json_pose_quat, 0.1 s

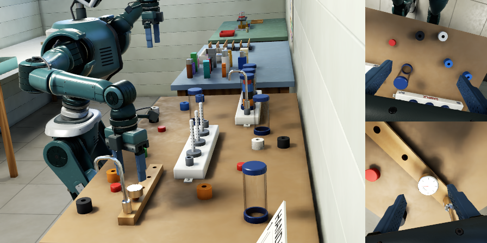R 374 -650 97, 1 1 -100, 86 -50 1, 70. L 267 109 317, 0 0 -100, 0 100 0, 110. Base. Camera 753 -1750 588, -20 93 -30, 98 18 -8
{"right": {"position": [0.374, -0.650, 0.097], "rotation": [0.000, 0.867, 0.498, 0.008], "gripper": 0.070}, "left": {"position": [0.267, 0.109, 0.317], "rotation": [0.001, -0.001, 1.000, -0.001], "gripper": 0.110}, "base": [0.000, 0.000, 0.000]}

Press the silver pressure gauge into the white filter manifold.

{"right": {"position": [0.377, -0.653, 0.094], "rotation": [0.005, 0.864, 0.504, 0.008]}}
